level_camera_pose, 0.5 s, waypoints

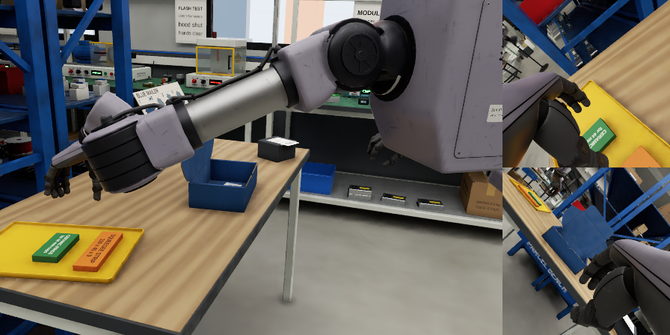R 409 357 1243, -46 85 24, -88 -47 -3, 34, tips 15 22 125, 23 71 126, 5 71 125, -13 71 122, -33 72 109. L -382 367 912, 0 100 0, 96 0 -28, 73, tips 15 -3 124, 24 -91 126, 5 -91 125, -15 -91 122, -37 -90 108. Base. Camera 498, 1 30 95, 100 -4 0
R602589561454585524412453497034t500500500i500500500m500500500r500500500l500500500 L404592478500600500596500472073t500500500i500500500m500500500r500500500l500500500 B500500500

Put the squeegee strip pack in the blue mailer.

R603589561454585525412453497034t500500499r500499500 L405592479500600499596500472073 B544405609
